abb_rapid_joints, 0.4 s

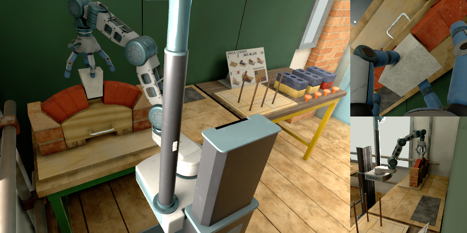R joints -8 -28 17 56 -1 107 37, 529 244 365, 0 0 -100, 100 0 0, 49, tips 0 -34 156, 97 0 155, 0 34 157, -98 0 155. Torso joints 575. Base. Camera -483 424 783, 71 -45 -55, -50 -86 7
MoveAbsJ [-7.8,-28.3,17.3,55.6,-0.7,107.2,36.7], vmax, fine, tool0;
g_MoveTo 49.2;
Set_thumb [0.0,-33.7,156.3];
Set_index [97.3,0.0,155.5];
Set_middle [0.0,34.5,157.4];
Set_ring [-97.6,0.0,155.4];
Set_torso [575.0];
Set_base [0.0,0.0,0.0];

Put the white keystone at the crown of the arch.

MoveAbsJ [-5.0,-31.8,14.3,66.3,-1.1,99.4,38.0], vmax, fine, tool0;
g_MoveTo 34.2;
Set_thumb [0.0,-8.6,145.2];
Set_index [97.3,0.0,155.4];
Set_middle [0.0,-7.5,132.4];
Set_ring [-97.2,0.0,155.6];
Set_base [-0.1,0.0,0.0];
